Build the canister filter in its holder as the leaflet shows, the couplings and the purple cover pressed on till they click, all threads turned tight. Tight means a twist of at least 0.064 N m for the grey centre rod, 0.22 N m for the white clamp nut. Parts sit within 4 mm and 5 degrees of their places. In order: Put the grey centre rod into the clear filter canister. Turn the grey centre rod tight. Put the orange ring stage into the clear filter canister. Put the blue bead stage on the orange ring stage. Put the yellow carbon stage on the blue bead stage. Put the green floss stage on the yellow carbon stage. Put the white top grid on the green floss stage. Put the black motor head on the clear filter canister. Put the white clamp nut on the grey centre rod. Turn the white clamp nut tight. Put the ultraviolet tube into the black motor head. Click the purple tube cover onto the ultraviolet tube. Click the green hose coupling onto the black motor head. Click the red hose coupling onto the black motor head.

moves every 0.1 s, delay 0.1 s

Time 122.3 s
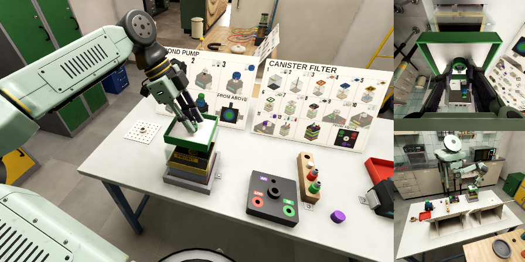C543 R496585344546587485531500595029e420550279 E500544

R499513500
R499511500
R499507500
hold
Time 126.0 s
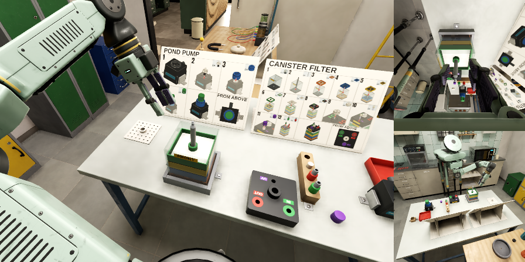C543 R472578359537592487532500595045e424546283 E500544

R465530541504500511500
R465534540504500511500
R467537539504500511500
R468539537504500511500
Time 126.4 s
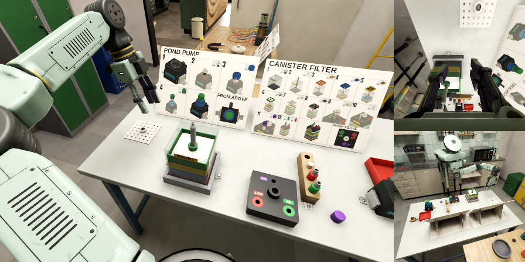C543 R459589373526596491532501595048e428548291 E500544

R469542536504500512500
R470544534505500512500
R474548530505500512500
R479549524504500511500
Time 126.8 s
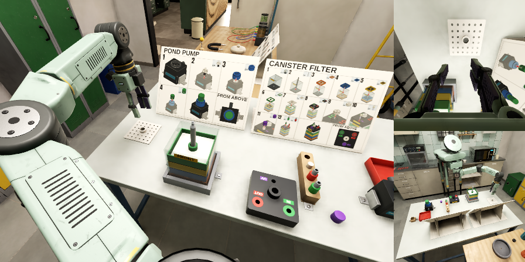C543 R447605388511599496532501595048e432554300 E500544

R486546517504500509500
R492540510503501507500
R497530503
R500521501
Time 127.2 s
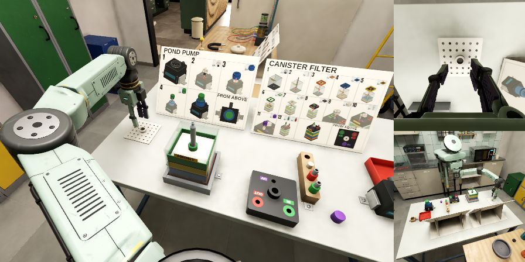C543 R442623394500600499532501595048e433561304 E500544

R499512500
R500507500
hold
hold
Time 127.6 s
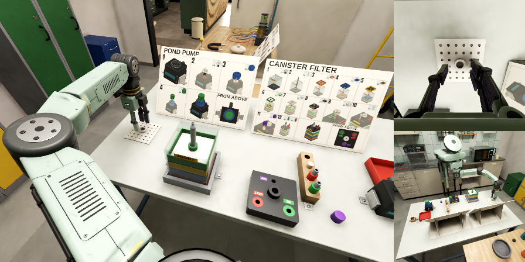C543 R442627394500600500532501595048e432563304 E500544

R500500500
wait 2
R500502500
R501505500
R501507500
R501507500
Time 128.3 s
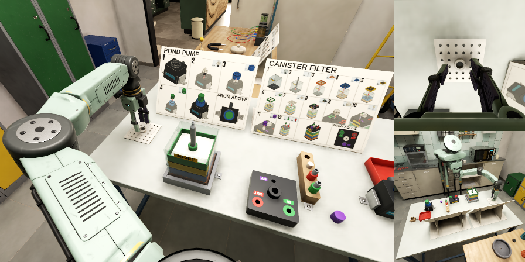C543 R442628394500600500532500595048e432564304 E500544

R501506500
R500506500
R500506500
R500506500
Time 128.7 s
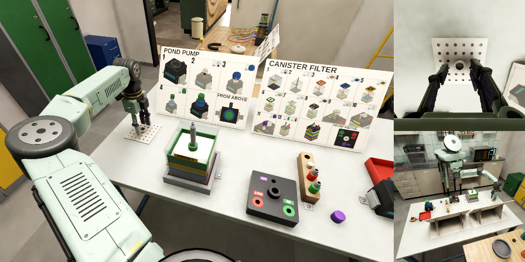C543 R442631394500600500532500595048e432565304 E500544

R500506500
R499506500
R499505500
hold
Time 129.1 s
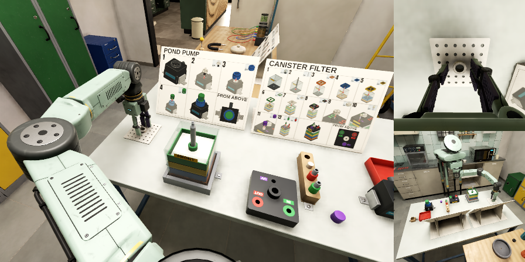C543 R442633394500600500532501595048e432566304 E500544

hold
hold
R501500500500500500460
R501500500500500500460
R500500500500500500460
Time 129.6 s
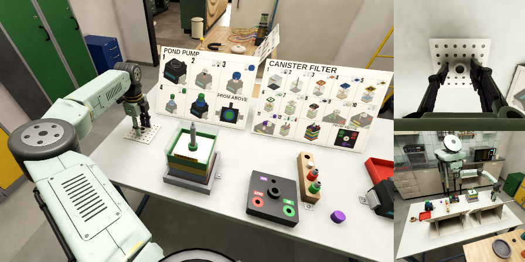C543 R442634394500600500532500595044e432566304 E500544

R500500500500500500460
hold
R500500500
hold
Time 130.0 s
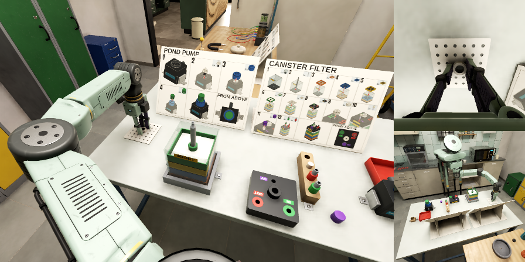C543 R442634394500600500532500595028e432566304 E500544

hold
hold
hold
R500491500
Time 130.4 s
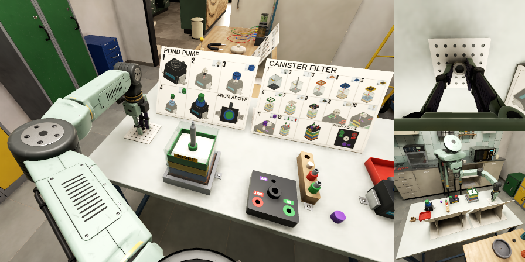C543 R442634394500600500532501595027e432566304 E500544

R500482500
R502469498
R506461494
R514453488
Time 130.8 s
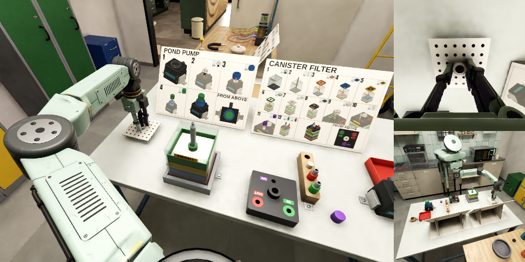C543 R442628393499600500532500595027e432563304 E500544

R521450481
R526450476
R528453474500500499500
R530455473e498476483
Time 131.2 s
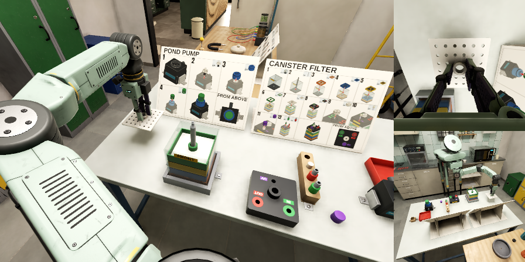C543 R450608386499600501532500595027e431551298 E500544

R532455471e500477484
R534456470e500486489
R534457470e500489491
R534460470
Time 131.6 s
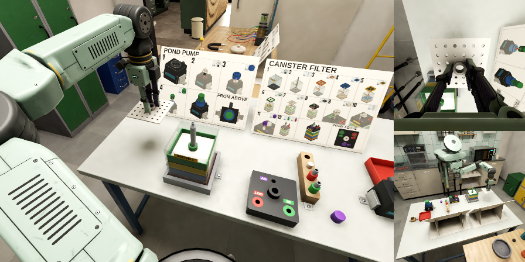C543 R463589375500600501532499595027e431542291 E500544

R535460468
R537463466e504488495
R538467465e503494498
R541478464e503493497
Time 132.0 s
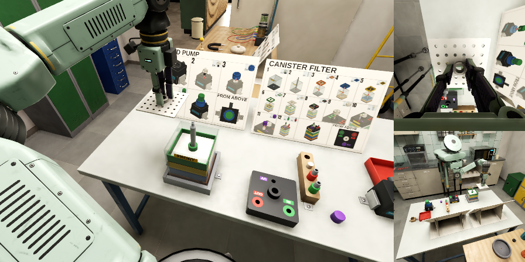C543 R479571360500600501532499595027e432536287 E500544

R541489463e504489495
R536503468e500499499
R526514476e496514507
R514519488e494519509
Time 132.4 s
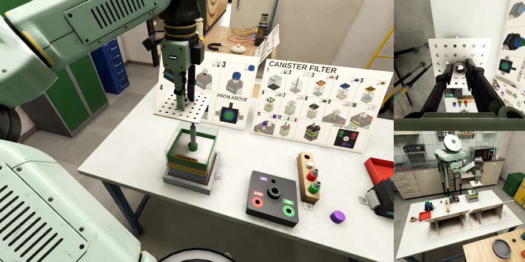C543 R493568347499600501532499595027e432533285 E500544

R505517496e495513506
R501511499
R500507500
hold
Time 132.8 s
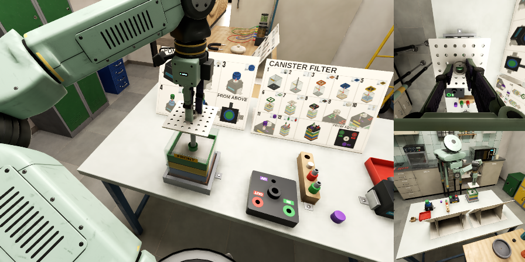C543 R496574344500600500532500595027e430539288 E500544

hold
hold
R501504500
R501508500
